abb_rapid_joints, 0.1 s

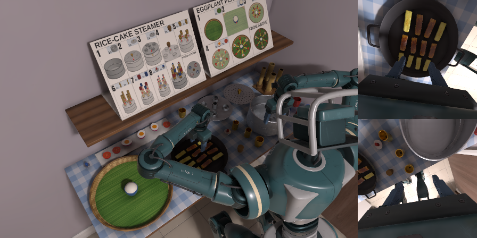R joints 117 47 -95 125 114 -92 -100, 335 -154 187, 0 0 -100, -4 -100 0, 76. L joints 106 54 -99 120 -80 89 -10, 388 206 119, 0 0 -100, -97 -26 0, 60. Torso joints 262. Base. Camera -249 581 1090, 62 -27 -74, -40 -92 0
T_ROB_R: MoveAbsJ [117.1,46.9,-95.2,124.9,113.7,-91.8,-100.2], vmax, fine, tool0;
T_ROB_R: g_MoveTo 76.0;
T_ROB_L: MoveAbsJ [105.8,54.2,-98.7,119.5,-80.0,89.0,-10.5], vmax, fine, tool0;
T_ROB_L: g_MoveTo 59.9;
Set_torso [262.3];
Set_base [0.0,0.0,0.0];

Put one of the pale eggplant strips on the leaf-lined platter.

T_ROB_L: MoveAbsJ [105.8,54.3,-98.7,119.6,-80.0,89.0,-10.5], vmax, fine, tool0;
Set_base [0.7,2.2,-2.2];
